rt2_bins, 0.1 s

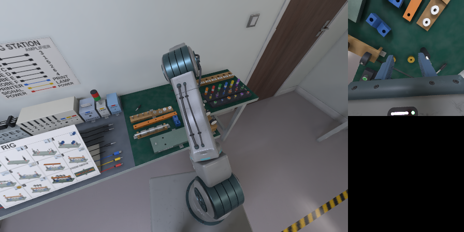R 668 -21 165, 0 -1 -100, 64 77 -1, 50. Base. Head -9 52. Camera -2 139 772, 61 -9 -78, -15 -99 0

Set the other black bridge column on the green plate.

0 141 131 126 128 129 164 138 128 128 128 128 128
